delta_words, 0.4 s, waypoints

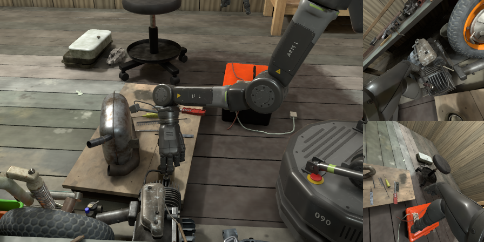R 198 363 1232, 0 100 0, -65 0 76, 96, tips 15 -12 123, 21 106 124, 4 106 125, -13 107 122, -28 104 102. L -45 714 762, 0 100 0, -11 0 99, 13, tips 15 -32 124, 24 -60 125, 6 -61 125, -10 -40 66, -22 -39 60. Camera 965, 0 58 82, 100 0 0

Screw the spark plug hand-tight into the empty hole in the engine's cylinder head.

R right 0 tipaway 0 L left 1 up 1 away 2 ccw 1 close 1t500499500i500500500m500501500r500500500l500500500
